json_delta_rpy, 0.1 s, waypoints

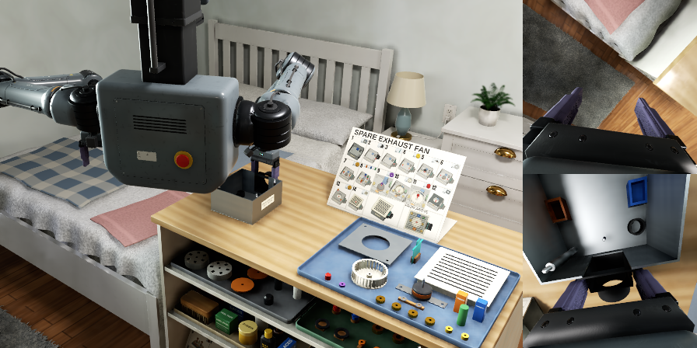R 575 -130 71, 1 0 -100, 38 92 1, 78. L 331 401 181, 1 0 -100, 0 -100 0, 94. Base. Camera -1273 -488 1004, 88 18 -44, 20 -98 2

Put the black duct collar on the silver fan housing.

{"right": {"position": {"x": 0.0, "y": 0.0, "z": 15.0}, "rotation": {"roll": 0.0, "pitch": 0.5, "yaw": 0.1}}, "left": {"position": {"x": 0.0, "y": 0.1, "z": 0.2}, "rotation": {"roll": 0.1, "pitch": -0.2, "yaw": 0.2}}, "base": {"forward": -0.1, "left": 0.0, "turn_left": 0.0}}
